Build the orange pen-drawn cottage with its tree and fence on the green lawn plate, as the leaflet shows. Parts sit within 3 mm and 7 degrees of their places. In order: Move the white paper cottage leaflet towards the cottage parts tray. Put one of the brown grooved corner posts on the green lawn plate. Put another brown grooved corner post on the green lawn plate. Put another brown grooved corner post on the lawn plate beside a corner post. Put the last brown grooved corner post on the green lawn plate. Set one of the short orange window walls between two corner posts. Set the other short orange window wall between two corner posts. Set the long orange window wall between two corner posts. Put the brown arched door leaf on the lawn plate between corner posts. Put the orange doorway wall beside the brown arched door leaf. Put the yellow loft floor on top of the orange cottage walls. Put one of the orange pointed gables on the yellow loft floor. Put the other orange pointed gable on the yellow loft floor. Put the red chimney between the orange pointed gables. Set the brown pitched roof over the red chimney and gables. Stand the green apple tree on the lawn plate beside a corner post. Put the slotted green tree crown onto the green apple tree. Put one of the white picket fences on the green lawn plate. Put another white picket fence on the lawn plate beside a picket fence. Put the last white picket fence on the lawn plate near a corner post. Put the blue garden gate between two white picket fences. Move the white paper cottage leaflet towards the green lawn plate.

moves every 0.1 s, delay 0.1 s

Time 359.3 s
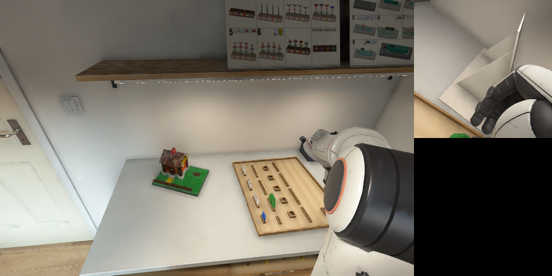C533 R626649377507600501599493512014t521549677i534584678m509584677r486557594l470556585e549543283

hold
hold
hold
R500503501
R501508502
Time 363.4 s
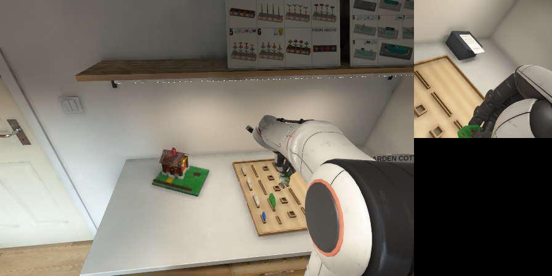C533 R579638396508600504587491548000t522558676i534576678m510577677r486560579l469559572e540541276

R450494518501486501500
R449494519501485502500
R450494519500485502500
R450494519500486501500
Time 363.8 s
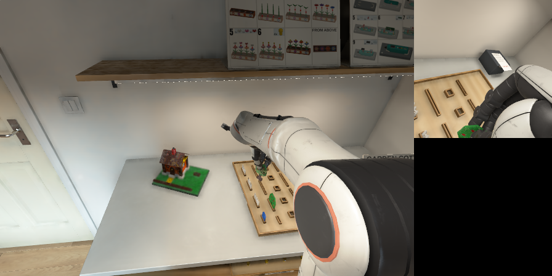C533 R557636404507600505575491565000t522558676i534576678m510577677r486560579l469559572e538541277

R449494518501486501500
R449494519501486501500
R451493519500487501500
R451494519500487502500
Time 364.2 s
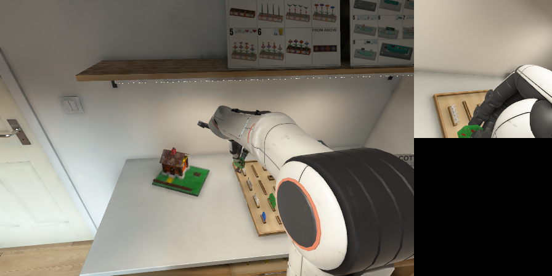C533 R535633413506600506560491579000t522558676i534576678m510577677r486560579l469559572e536542281

R450494519501487502500
R450494518501488501500
R450493518501489501500
R451493519501489501500
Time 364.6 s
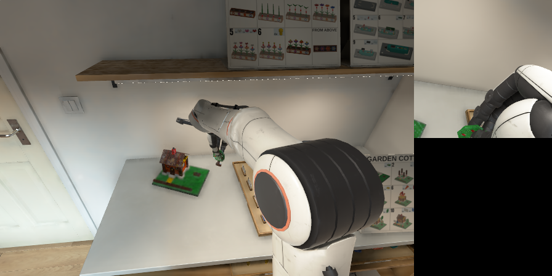C533 R513631421505600507545492589000t522558676i534576678m510577677r486560579l469559572e531544288

R455494517501491501500
R462495514501493502500
R470496511501494502500
R481497508
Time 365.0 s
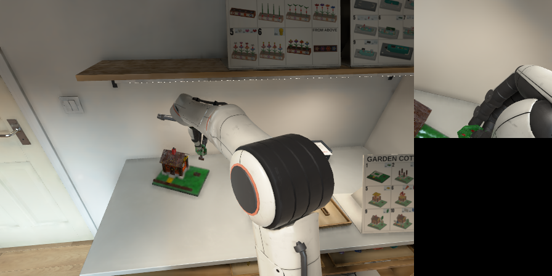C533 R494629428504600507533492594000t522558676i534576678m510577677r486560579l469559572e526548296

R489497504501498501500
R496498502
hold
hold
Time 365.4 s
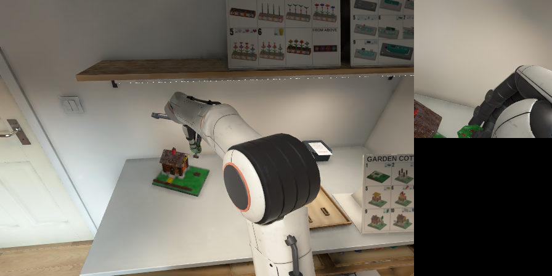C533 R489628430503600508531491595000t522558676i534576678m510577677r486560579l469559572e524549298

hold
R501499499
hold
hold
R502499499t504527489r500501500
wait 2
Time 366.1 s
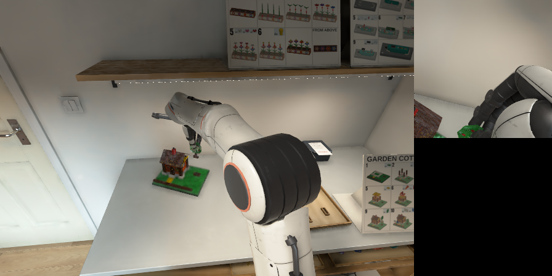C533 R489628430503600508531491595000t522558676i534576678m510577677r486560580l469559572e524549298

hold
R501502499
R501507499
R500515498499499500500
R500523499499498500500
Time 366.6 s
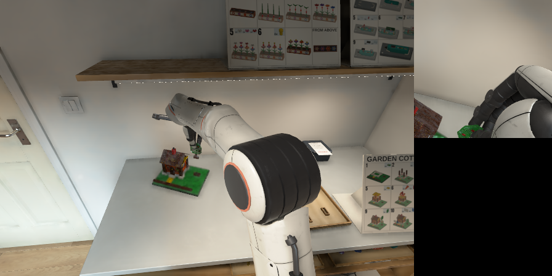C533 R489631430503600508530491595000t522558676i534576678m510577677r486561580l469559572e523550299

R501531499500498501500
R501535499
R501531499
R500526499
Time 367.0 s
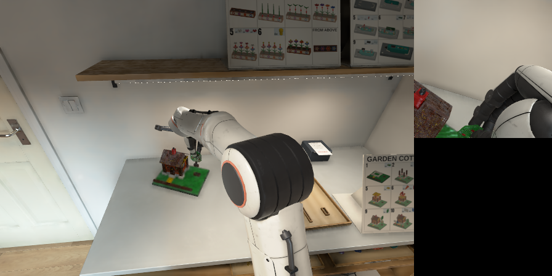C533 R489644430502600507528493596000t522558676i534576678m510577677r486561580l469559572e522551302

R501517499
R501509498
R501504499
hold
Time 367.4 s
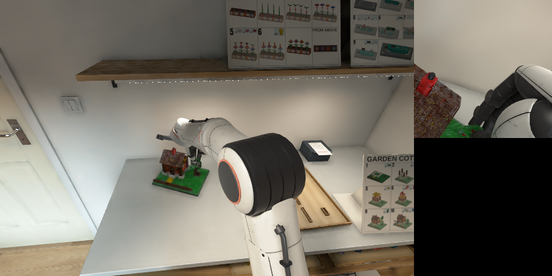C533 R489651430502600507529492596000t522558676i534576678m510577677r486561580l469559572e522552303

hold
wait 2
R501499499
R501500499500499500500
R501501499
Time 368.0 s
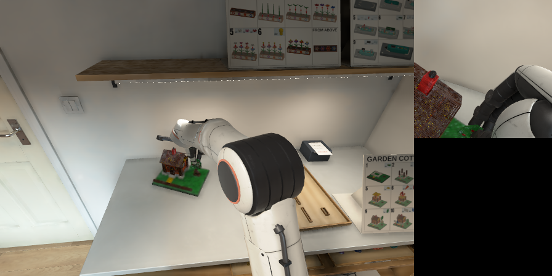C533 R489652430502600508528492596000t522558676i534576678m510577677r486561580l469559572e522552303

R501501500
R501501500
R502501500
R502501500
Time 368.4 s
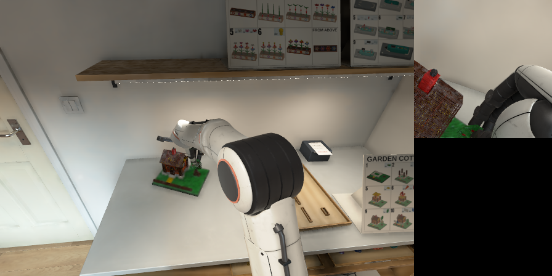C533 R489653430502600507528492596000t522558676i534576678m510577677r486561580l469559572e522552303

R502501500
hold
R501500500
R501501500
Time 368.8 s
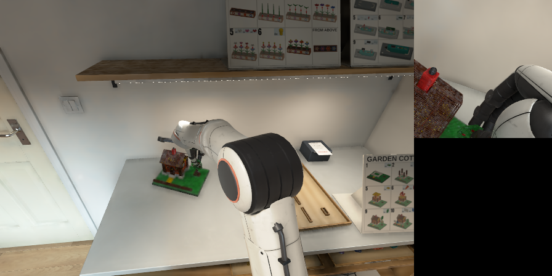C533 R490654430502600507528492596000t522558676i534576678m510577677r486561580l469559572e522553304

R502501500
R501502499
R500503498
R500504498
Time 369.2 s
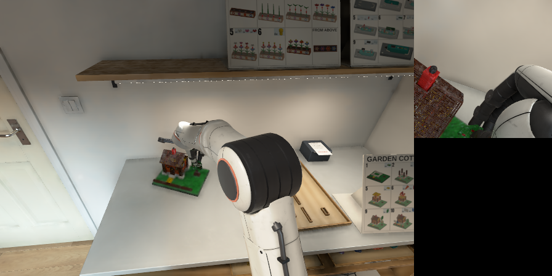C533 R490655430502600507528492596000t522558676i534576678m510577677r486561580l469559572e522553304

R501504499
hold
R501500499
R501499499
hold
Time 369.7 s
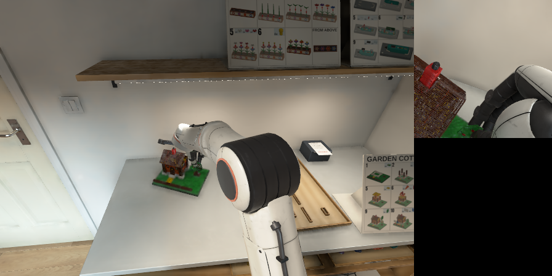C533 R490656430502600508528492596000t522558676i534576678m510577677r486561580l469559572e521553305

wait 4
Rt503517494i498491497m498491496
Rt501504499i499498499m500498499
Rt500499500i500501500m500501500
Rt500499500i500502500m501502500
Rt500499500i500502500m500502500
Rt500498500i500502500m500502500
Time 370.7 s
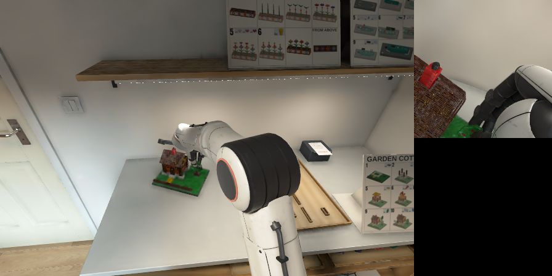C533 R490656430502600508528492596002t522556676i534579678m510579678r486561580l469559572e521553305

Rt500494500i500505500m500505500r500499502l500499502
Rt500494500r500498506l501496504
Rr500498505l500499506
Rt500498500i499501500m499501500r500498509l501499504
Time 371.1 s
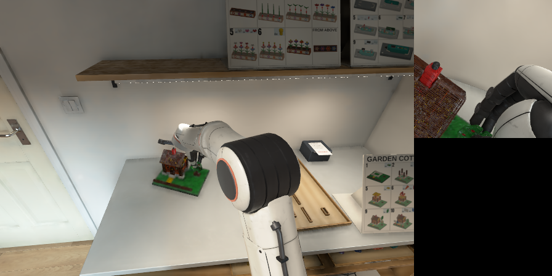C533 R490657430502600507528492596012t522550676i534583678m510584678r486559584l469556576e521553305

R500498499
R500494499r500499506l500500502
R501488499l500500502
R501480499r500500503l500500502
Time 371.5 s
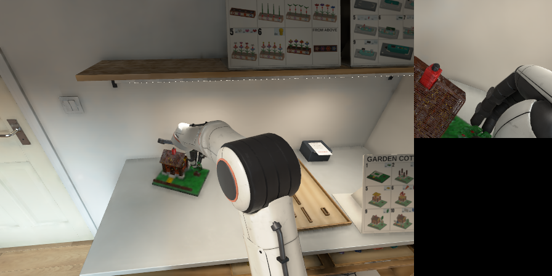C533 R490654430502600508528492596013t522549676i533584678m509584678r486557592l469557580e522553304

R503477498499499500500l501500502
R509479495498497500500l500500502
R517486491498495501500l500500502
R525492488496492502500l500500502
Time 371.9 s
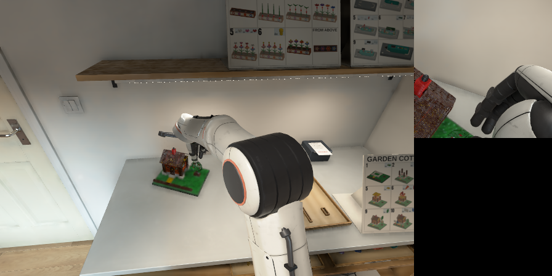C533 R493646428501600506524494597013t522549676i533584678m509584678r486557594l469557582e525550300

R530497485493489503500
R532500485491488504500l501499501
R532501485490487505500l501499501
R531501486489487505500
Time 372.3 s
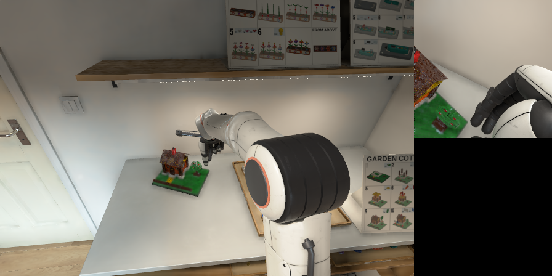C533 R504646422497600495508505600013t522549676i533584678m509584678r486557594l470556584e530548297

R529502487489487506500
R529502487489486507500
R529502486490486508500
R529502486491486509500
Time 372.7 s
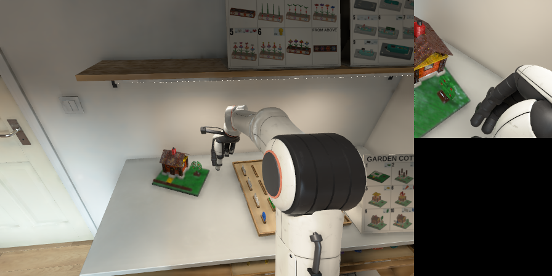C533 R518647415490597477483522596013t522549676i533584678m509584678r486557594l470556584e538548299

R529503486492486509500
R530502486494486510500
R531502484496486511500
R531502483499485510500
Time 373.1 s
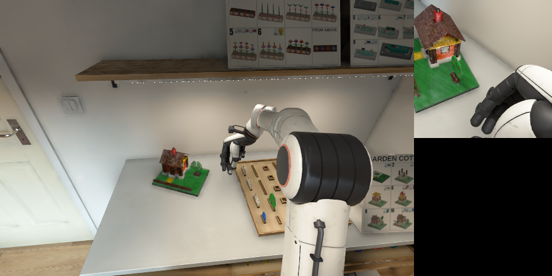C533 R530648408483593466460525588013t522549676i533584678m509584678r486557594l470556584e545551304

R531503482501485510500
R529503483504486509500
R529503483506486509500
R528502483507486508500
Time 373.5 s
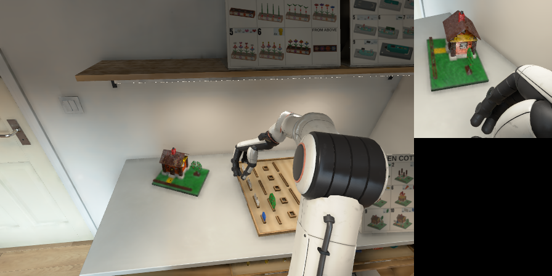C533 R541649402479592468441514579013t522549676i533584678m509584678r486557594l470556584e551552305

R527502482509486507500
R525502483510487505500
R525502483511488504500
R525502483511488504500
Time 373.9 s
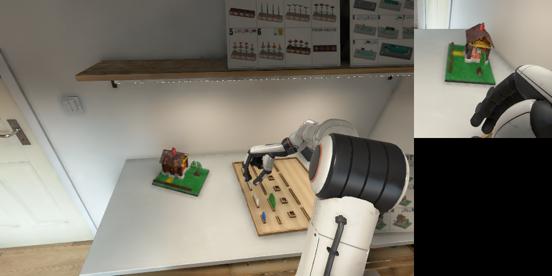C533 R552650396475594478425496566013t522549676i533584678m509584678r486557594l470556584e557553304

R525501483511487504500
R526502482511487503500
R527503482511487502500
R528504481511487501500
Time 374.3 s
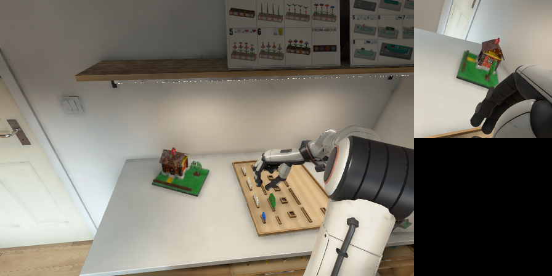C533 R563651389473596492415480549013t522549676i533584678m509584678r486557594l470556584e562553302

R527505482509488501500
R524509484507489501500
R519512488504491500500
R511512492502494500500
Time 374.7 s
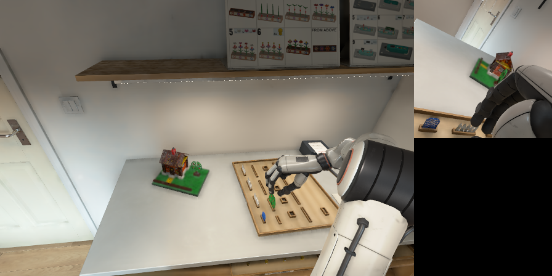C533 R575654383472596503408473529013t522549676i533584678m509584678r486557594l470556584e569556302

R504509496500497500500
R501505498
hold
hold
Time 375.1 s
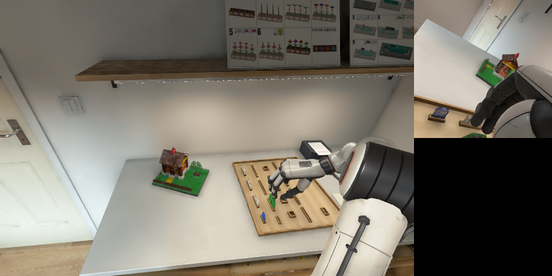C533 R576657382472596502408472526013t522549676i533584678m509584678r486557594l470556584e571557304

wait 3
R499499499
R498499499
hold
hold
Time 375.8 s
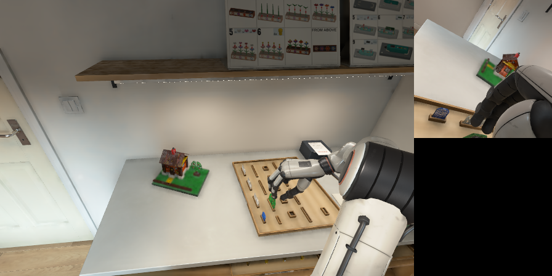C533 R576657382472596502408473526013t522549676i533584678m509584678r486557594l470556584e571557303

Rt500501500i499502500m499500500r500497499l501498500
Rt502518497i498507500m498487494r500494498l502496498
Ri498507500r500494498l502496499
Ri497507500m499487493r500495499l502497500
Ri498507499m500488492r500496501l502498502
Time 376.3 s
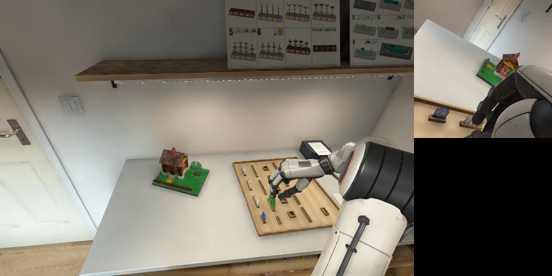C533 R576657382472596502408473526000t523563674i532589678m507574673r486552593l471552583e571557303

Rt500502499i499507500m500488492r500497502l502498502
Ri500509500m501488492r500498502l501499502
Ri500510501m501489491
Ri500509500m502489491r500499500l501500501
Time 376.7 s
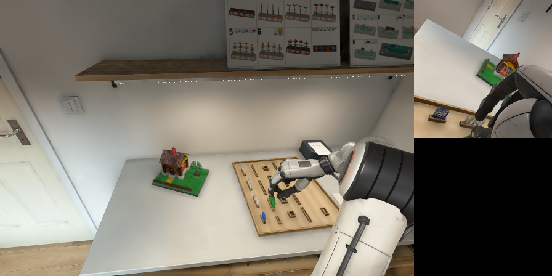C533 R576657382472596502408473526000t525565674i530598678m506563666r487548595l472549585e571557303

Rm502489491
Rm500490490
Rm500490490
Rm500490490
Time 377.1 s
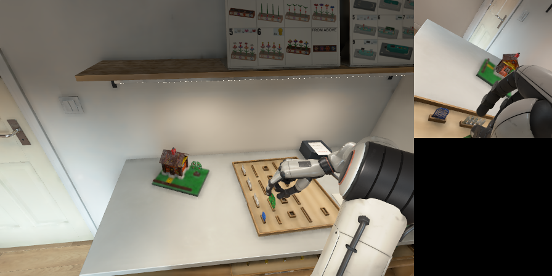C533 R576657382472596502408473526000t526566673i530607678m508552656r487547596l472549586e571557303

R500500500m500491489
R501503499m500491490
R502508498
R502515498m500492490
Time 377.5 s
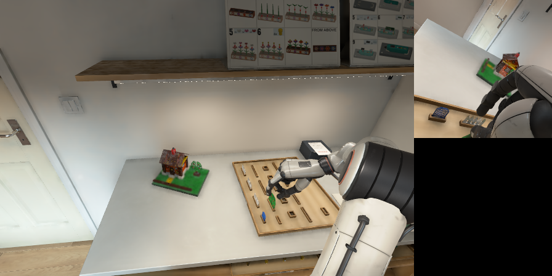C533 R576658382472596502408473526000t526565674i530607678m507548653r487547596l472549586e571557304

R501519499m500493491
R500516499
R500511499m500494491
R500505499
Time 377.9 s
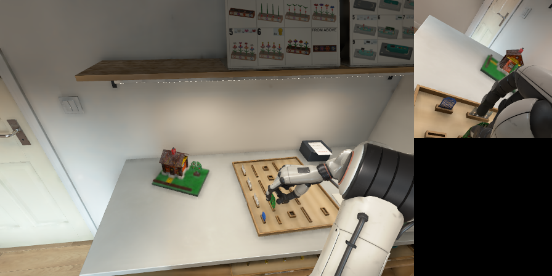C533 R577665381472596502408472526000t526565674i530607678m507547651r487547596l472549586e573560306

hold
R499499499m501494491
hold
Rt498507497i500491500
Ri502493501
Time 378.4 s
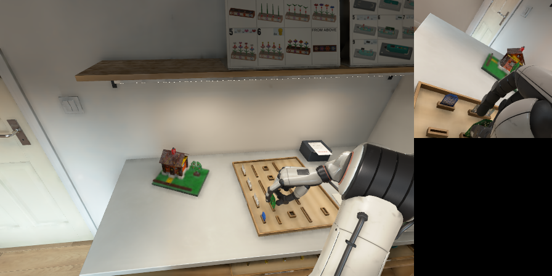C533 R577667381472596502408472526000t527566673i530607678m508546649r487547596l472549586e573560307

Ri502487498m500494491
Ri501486497
Ri500486497m500494492
Ri499489498m500495492
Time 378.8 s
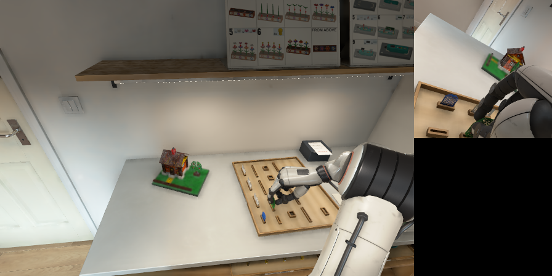C533 R577667381472596502408473526000t527570672i532591676m508545645r487547596l472549586e573560306

Rt495505497i499489497
Rt493508496i499489497
Rt492510495m500496493
Rt491512495
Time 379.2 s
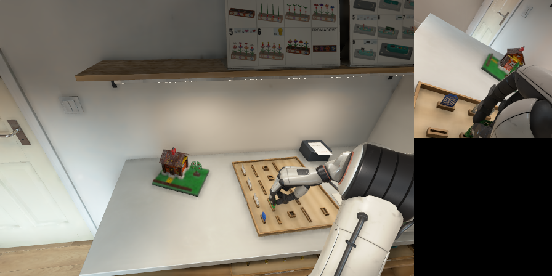C533 R577666381472596502408473526000t526569672i531587676m507544643r487547596l472549586e573560306

Rt490514494m500496493
Rt490515494m501496493
hold
R500499499
